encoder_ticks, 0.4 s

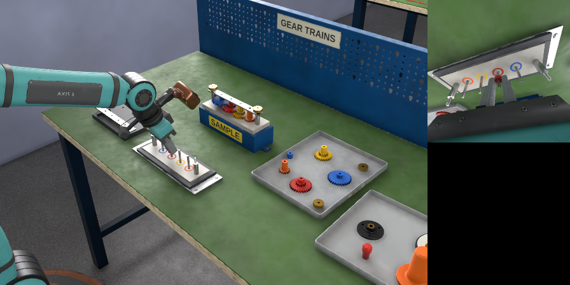R joints 29 -15 127 0 47 0, 496 -245 55, 32 -18 -93, 49 87 0, 16. Camera -459 -861 834, 74 37 -56, 42 -91 -5
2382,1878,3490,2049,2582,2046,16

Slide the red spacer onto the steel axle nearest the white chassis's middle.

2381,1883,3502,2049,2565,2048,0
